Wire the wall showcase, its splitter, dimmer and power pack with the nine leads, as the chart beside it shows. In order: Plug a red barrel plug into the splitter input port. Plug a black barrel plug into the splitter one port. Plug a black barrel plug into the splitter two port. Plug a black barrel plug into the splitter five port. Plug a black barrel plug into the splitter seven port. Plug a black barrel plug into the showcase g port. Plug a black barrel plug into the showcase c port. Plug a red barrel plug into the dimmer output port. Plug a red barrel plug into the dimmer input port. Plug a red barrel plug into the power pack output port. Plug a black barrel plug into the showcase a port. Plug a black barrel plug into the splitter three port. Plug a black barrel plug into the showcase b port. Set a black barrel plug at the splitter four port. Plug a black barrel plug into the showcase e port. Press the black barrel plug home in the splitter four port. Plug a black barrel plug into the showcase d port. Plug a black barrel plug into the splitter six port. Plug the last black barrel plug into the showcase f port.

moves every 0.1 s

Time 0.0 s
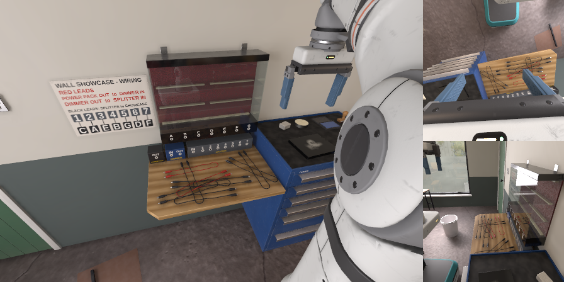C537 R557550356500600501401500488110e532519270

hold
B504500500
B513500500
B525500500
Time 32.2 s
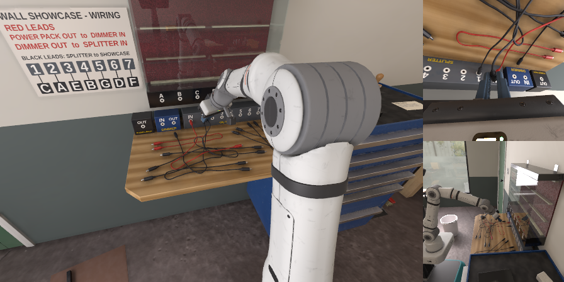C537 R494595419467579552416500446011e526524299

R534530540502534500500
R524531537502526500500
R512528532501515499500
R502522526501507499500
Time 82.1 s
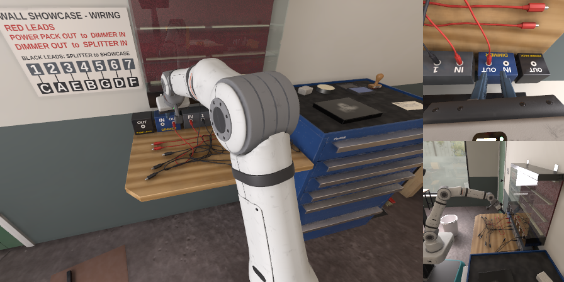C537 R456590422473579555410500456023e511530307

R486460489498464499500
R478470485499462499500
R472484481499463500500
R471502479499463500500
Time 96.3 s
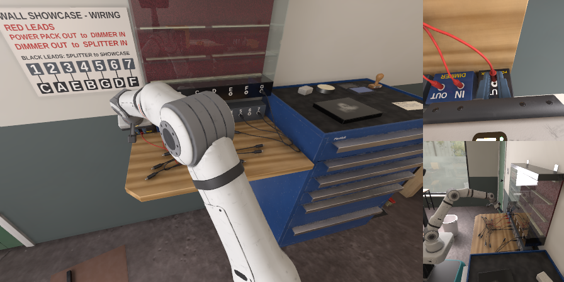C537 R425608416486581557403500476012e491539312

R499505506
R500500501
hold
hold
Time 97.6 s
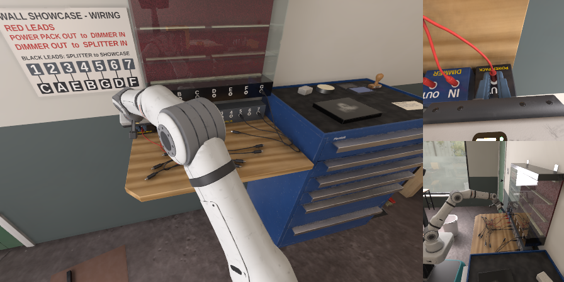C536 R423609423486581557403500476012e488544318

R497499509
R497499508
hold
hold
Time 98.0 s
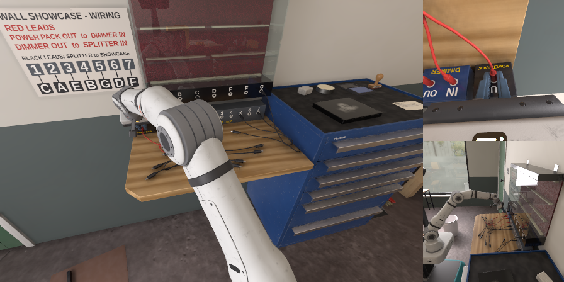C536 R423609425487581557403500476012e487546319

R499499501
R499499499
R500499498
hold
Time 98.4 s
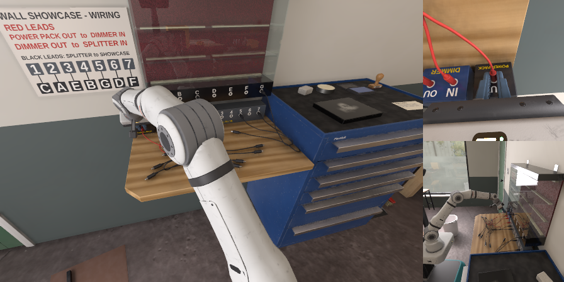C537 R423609424486580558403500476012e488545318

hold
R500499498500500500511
hold
hold
hold
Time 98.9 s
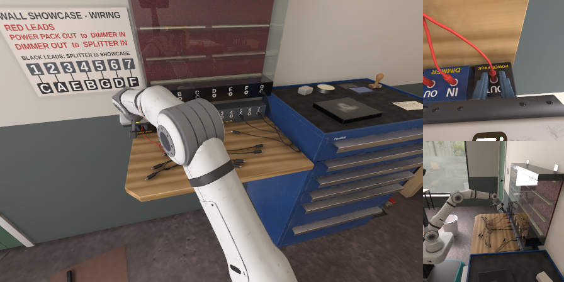C537 R423608424486580558403500476023e488545318

hold
hold
R501495497
R502490492
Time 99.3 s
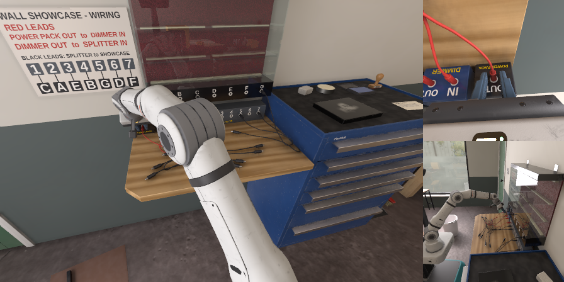C537 R423608423486580558403500476023e488544318

R505480484500498500500
R508473477500495500500
R515469474499487500500
R520471474499479500500
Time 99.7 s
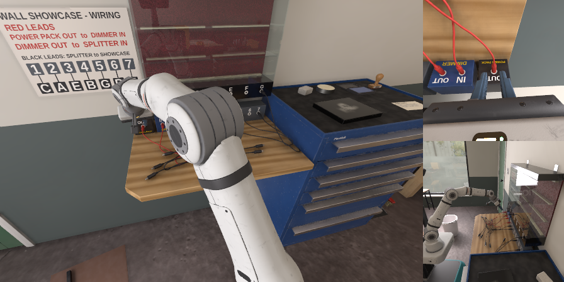C537 R427597414479580556406500465023e495537311

R525475478499471500500
R527480478499467500500
R530485478499464499500
R533490476499463499500
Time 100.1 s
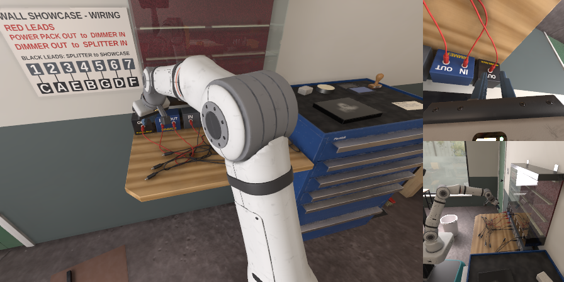C537 R438589405457581540432501427023e508528302

R533496475499462500500
R532503475499461500500
R527514478500461500500
R522524482500461500500
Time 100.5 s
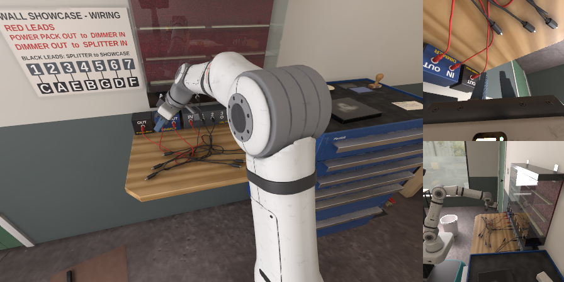C537 R449591397444581517472501404023e516526302

R515532486499462500500
R510534489499464499500
R506531492500470499500
R504525495500478500500
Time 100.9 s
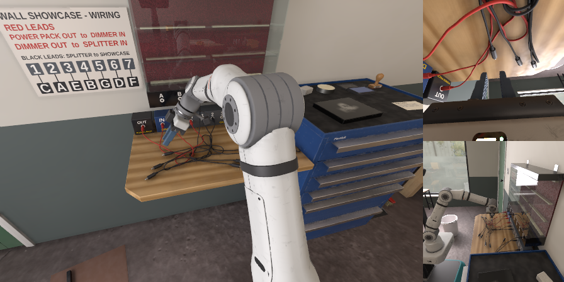C537 R454605392444582487525502403023e515532312

R502515497500487500500
R501508499500494500500
hold
hold
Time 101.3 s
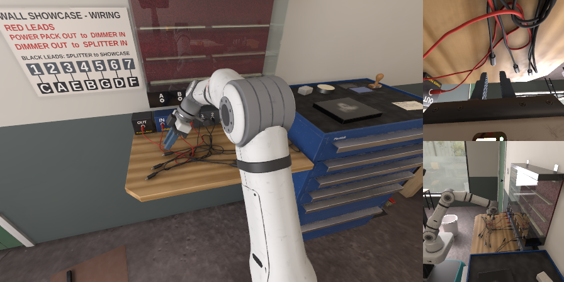C537 R455608391445582482533502406023e514534316

hold
R500504499500501500494
R500509499
R499516499500502500500
R499520499500503500500
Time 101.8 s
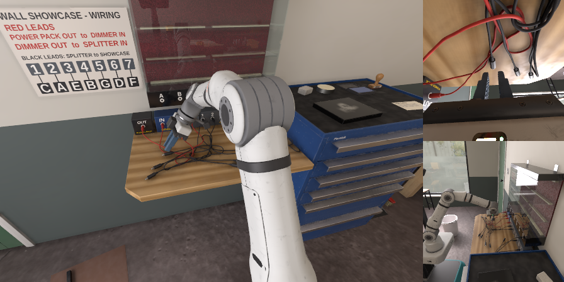C537 R455611391445582483531502405017e514534317

R499519499
R500515500
R500509500
R500505500
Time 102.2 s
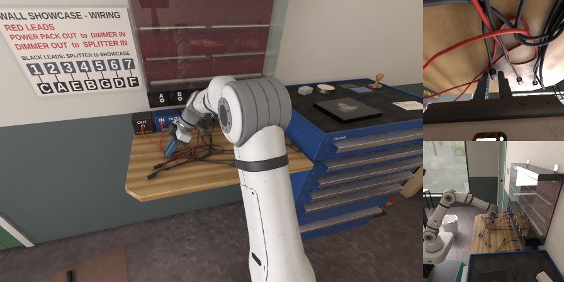C537 R454617391444581484530502404016e514535318

hold
hold
R500504500499500499484
hold
hold
